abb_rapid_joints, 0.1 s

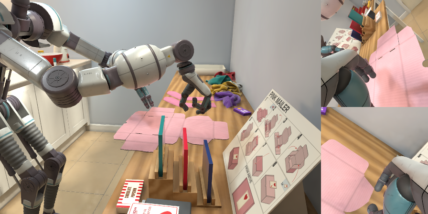R joints 84 19 -44 66 37 -89 31, 911 -136 137, -28 1 -96, 96 -5 -28, 17, tips 23 32 142, 25 84 140, 9 54 89. L joints 65 48 -55 119 47 -55 -13, 669 93 97, 39 8 -92, -37 92 -8, 82, tips 21 -7 153, 30 -109 155, 6 -109 155. Torso joints 479. Base. Camera 935 -1097 476, -15 94 -32, 99 16 -1
T_ROB_R: MoveAbsJ [83.6,18.8,-44.1,66.3,37.4,-89.2,30.6], vmax, fine, tool0;
T_ROB_R: g_MoveTo 16.7;
T_ROB_R: Set_thumb [23.0,31.6,141.9];
T_ROB_R: Set_index [24.8,83.9,140.0];
T_ROB_R: Set_middle [8.6,53.6,89.1];
T_ROB_L: MoveAbsJ [64.6,48.1,-55.4,118.9,46.7,-55.0,-12.9], vmax, fine, tool0;
T_ROB_L: g_MoveTo 81.9;
T_ROB_L: Set_thumb [21.2,-6.9,153.2];
T_ROB_L: Set_index [30.0,-109.1,154.5];
T_ROB_L: Set_middle [5.9,-109.4,154.7];
Set_torso [478.6];
Set_base [0.0,0.0,0.0];

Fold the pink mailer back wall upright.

T_ROB_R: MoveAbsJ [86.0,16.4,-44.2,60.3,37.7,-87.5,28.6], vmax, fine, tool0;
T_ROB_R: g_MoveTo 34.9;
T_ROB_R: Set_thumb [22.9,19.6,140.8];
T_ROB_R: Set_index [22.8,96.0,141.2];
T_ROB_R: Set_middle [8.5,54.3,92.5];
T_ROB_L: MoveAbsJ [66.6,49.1,-58.4,119.2,52.7,-51.0,-22.8], vmax, fine, tool0;
T_ROB_L: g_MoveTo 82.3;
T_ROB_L: Set_thumb [21.4,-6.8,153.2];
T_ROB_L: Set_index [29.8,-109.0,154.5];
T_ROB_L: Set_middle [6.0,-109.0,154.7];
